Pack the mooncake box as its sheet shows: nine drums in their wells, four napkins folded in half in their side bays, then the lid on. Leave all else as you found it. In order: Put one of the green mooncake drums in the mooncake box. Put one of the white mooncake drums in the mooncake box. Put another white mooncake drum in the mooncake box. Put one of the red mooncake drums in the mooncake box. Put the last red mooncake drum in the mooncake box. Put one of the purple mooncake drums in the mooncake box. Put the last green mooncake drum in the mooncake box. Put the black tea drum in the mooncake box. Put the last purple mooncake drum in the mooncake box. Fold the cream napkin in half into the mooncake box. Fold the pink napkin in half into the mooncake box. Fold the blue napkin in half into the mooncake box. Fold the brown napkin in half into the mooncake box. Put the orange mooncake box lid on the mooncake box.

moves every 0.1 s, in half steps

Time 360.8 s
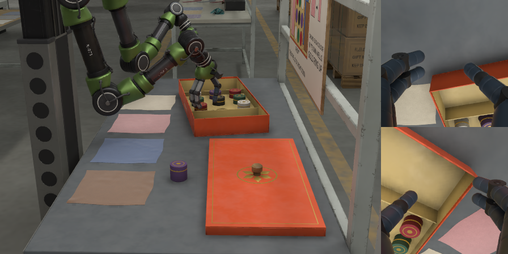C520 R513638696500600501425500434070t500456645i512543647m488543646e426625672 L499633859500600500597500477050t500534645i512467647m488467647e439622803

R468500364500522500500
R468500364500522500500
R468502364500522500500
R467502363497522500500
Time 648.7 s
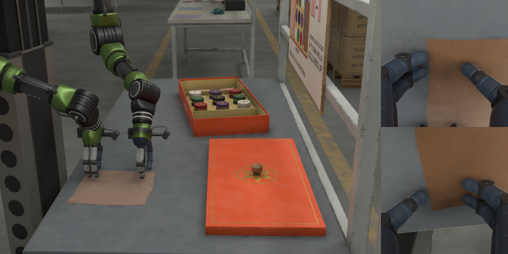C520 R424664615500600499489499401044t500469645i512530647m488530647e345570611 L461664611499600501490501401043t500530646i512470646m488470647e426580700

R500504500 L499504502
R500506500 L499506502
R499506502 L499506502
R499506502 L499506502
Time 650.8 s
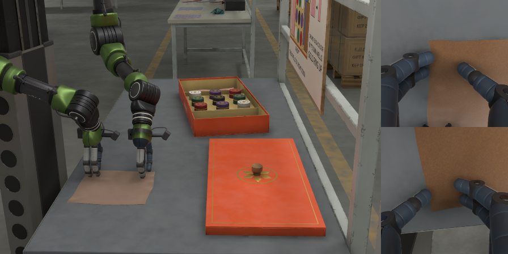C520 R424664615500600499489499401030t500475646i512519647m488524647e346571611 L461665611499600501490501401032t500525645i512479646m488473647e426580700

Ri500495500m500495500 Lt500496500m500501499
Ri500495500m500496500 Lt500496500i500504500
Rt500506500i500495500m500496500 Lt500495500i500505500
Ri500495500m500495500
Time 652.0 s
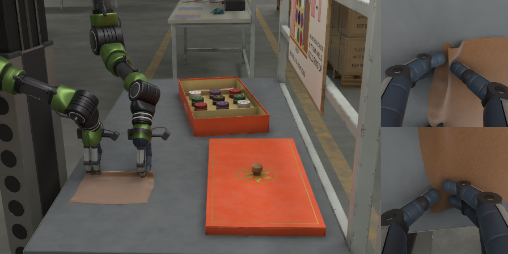C520 R424664614500600499489499401005t500486646i512506647m488510647e346571611 L461664610500600500490500401015t500515646i512494647m488473647e426580700

Rt500506500i500499500m500495500 Lt500494500
Rt500506500i500499499m500495500 Lt500495500i500500499
R499506502t500506500m500495500 L499506502t500495500i500499500
R500504500t500502499m500494500 L499504502t500494500
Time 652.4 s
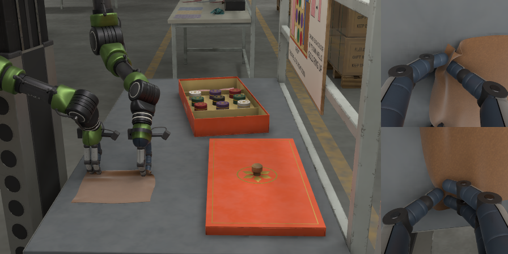C520 R424664615500600499489499401000t500490646i512506647m488505647e346571611 L461664611500600500490500401009t500510646i512496646m488473647e426580700

Rt500511495i500490496m500492496 Lt500494500
R498506499t500520489i500483492m500485492 L499506504t500493500
Rt500526484i500478489m500481488 Lt500492499
Rt500525485m500481489 L500508507t500489494i500509496m500508498
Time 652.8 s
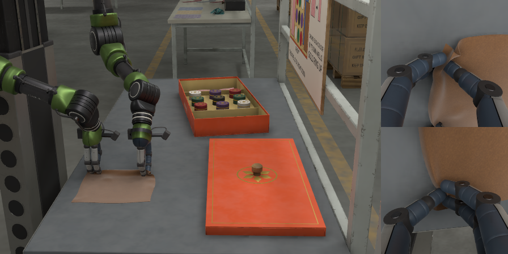C520 R424664614500600499489499401000t500494644i512503646m488503646e346571611 L461664610500600500490500401007t500507647i512494647m488473647e426580700

Lt500480488i500517492m500517495
Rt500522487i500481490 Lt500474483i500523488m500522493
L501504506t500476485
R499506502 Lm500512496
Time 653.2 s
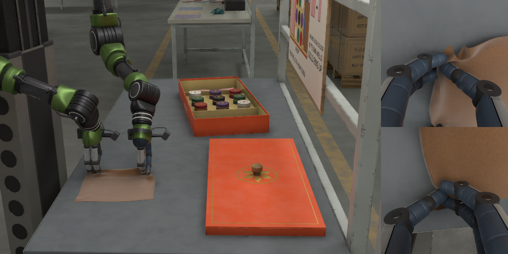C520 R424664614500600499489499401000t500495644i512502646m488502646e346571611 L461664610500600501490500401000t500502644i512494647m488486644e426580700

L499504504
L499506504
R499504502
R497504500
R498506499
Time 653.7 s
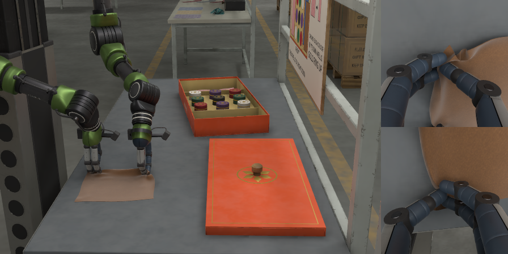C520 R424664614500600499489499401000t500494644i512502646m488502646e346571612 L461664610500600501490501401000t500502644i512494647m488487643e426580700

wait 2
R498504499
hold
R498506499
R498506499
hold
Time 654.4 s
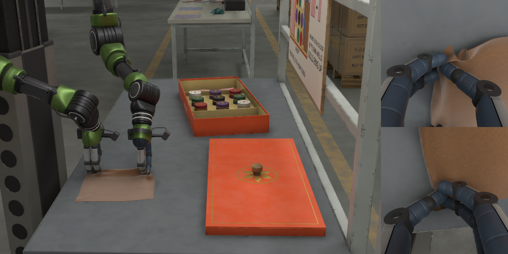C520 R424664614500600499489499401000t500495643i512500645m488502646e346571612 L461664610500600500490500401000t500502644i512494647m488487643e426580700

R497506498
hold
hold
R498506499
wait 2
R498504499 L499508504
hold
R498506499 L499506504
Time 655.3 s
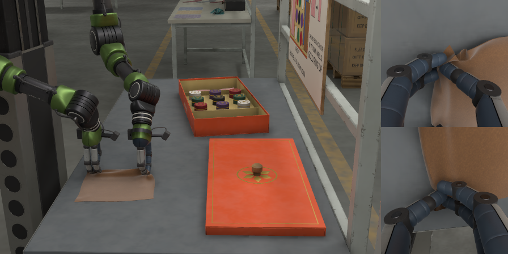C520 R424664614500600499489499401000t500495643i512499645m488502646e346571613 L461664611500600501490500401000t500502644i512494647m488487643e426580700

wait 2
L499504504
R498504499 L499502504
R498502499 L499498504
R498498499 L499492504
R497496500 L500488503
R499494502 L500484500
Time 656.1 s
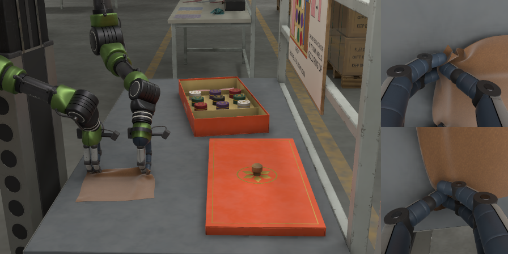C520 R424664613500600499489499401000t500495643i512499645m488502646e346571613 L461663611499600501490501401000t500502644i512494647m488488643e426580701

R499494502 L500482500i500523489
R499492502 L500482500
R497492500t500521488 L499482502
R499490502 L500482500
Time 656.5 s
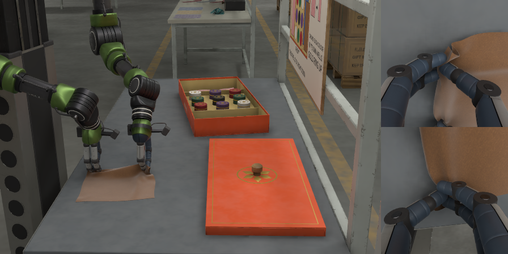C520 R424663613500600499489499401000t500495643i512499645m488502646e345570613 L461661611499600501490501401000t500502644i512494647m488488643e426580701

R499490502 L500482500
R499490502 L500484500
R499492502 L500484500
R499492502i500485491m500483490 L499486502
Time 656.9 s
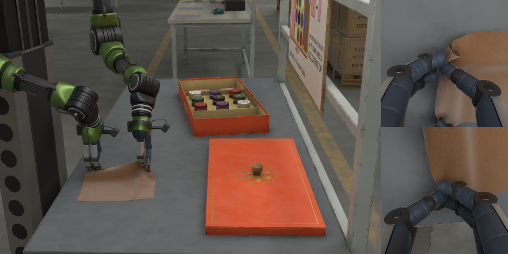C520 R424661614500600499489499401000t500495643i512499645m488502646e345570613 L461658611499600501490501401000t500502644i512494647m488488643e425580702

R499494502t500515492i500491494m500488493 L499488502
R498494503t500503498i500502499m500499498
R498494503t500492502i500512502m500510501
R499494504t500493503i500510502m500507501
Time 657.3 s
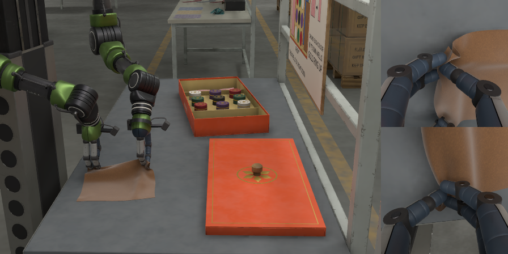C520 R424660614500600499489499401000t500493644i512505646m488507646e344570613 L461657611499600501490501401000t500502644i512494647m488488643e425580702

Rt500486503i500514502m500513501
R502496504t500493501i500506500m500506500
R500494503t500492500i500508500m500508500
R500494503t500498500i500503500m500502500
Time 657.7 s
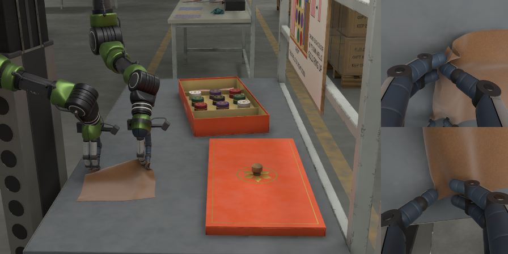C520 R424659614500600499489499401016t500482646i512515647m488516647e344570612 L461657611499600501490501401000t500502644i512494647m488488643e425580702

R499494504t500495500i500507500m500506500
Ri500504500m500504500
R501496506t500494500i500506500m500506500
R500494503t500497500i500503500m500503500
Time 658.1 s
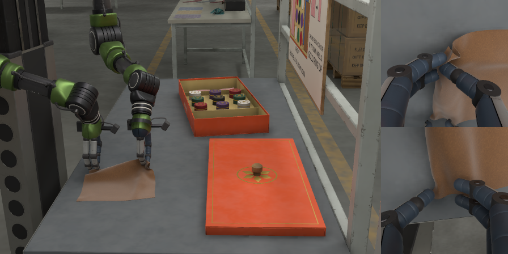C520 R424659615500600499489499401026t500477646i512521647m488521647e344570612 L461657611499600501490501401000t500502644i512494647m488488643e425580702

R500494503t500495500i500506500m500505500
R500494503i500504500
R499496504t500495500i500506500m500506500
R499496504i500503500m500503500
